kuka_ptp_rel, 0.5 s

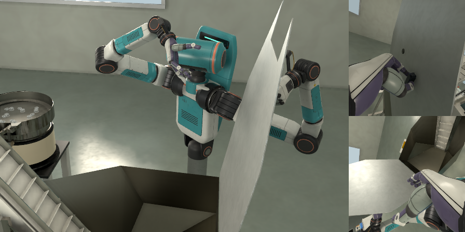R joints 110 15 -45 114 -75 71 -17, 218 168 1658, -38 92 -7, 60 19 -78, 93, tips 15 -10 122, 22 103 119, 4 105 123, -13 105 119, -28 102 98. L joints 123 121 -42 119 118 -93 80, 158 437 1598, 64 -64 -42, -71 -71 0, 2, tips 16 -32 121, 16 -66 122, 7 -32 70, -7 -29 65, -16 -31 56. Torso joints 624. Camera 1253 1310 2229, -57 -68 -46, -77 63 2

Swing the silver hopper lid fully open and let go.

R: PTP_REL {A1 -1.60, A2 5.81, A3 4.65, A4 2.92, A5 5.15, A6 2.84, A7 -1.40}
L: PTP_REL {A1 1.03, A2 2.61, A3 0.46, A4 -4.26, A5 1.63, A6 -3.45, A7 -5.41}
L: GRIP(30.9)
L: SET_thumb({thumb_x -1.4, thumb_y 17.8, thumb_z 0.3})
L: SET_index({index_x -0.4, index_y -17.9, index_z 0.5})
L: SET_middle({middle_x -0.9, middle_y -3.2, middle_z 14.9})
L: SET_ring({ring_x -2.2, ring_y -1.7, ring_z 8.3})
L: SET_little({little_x -0.9, little_y 0.3, little_z 9.7})
